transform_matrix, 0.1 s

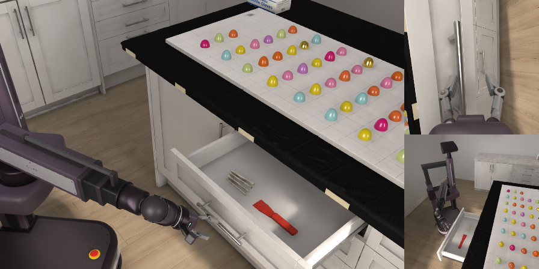R 715 -176 796, 79 19 -58, -45 -45 -77, 46. Camera 771 -964 1785, -8 78 -62, 99 11 0
matrix: 0.407 -0.451 0.794 0.715 -0.873 -0.449 0.193 -0.176 0.269 -0.771 -0.576 0.796; gripper: 0.046

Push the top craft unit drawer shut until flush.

matrix: 0.407 -0.451 0.794 0.718 -0.873 -0.449 0.193 -0.174 0.269 -0.771 -0.577 0.795
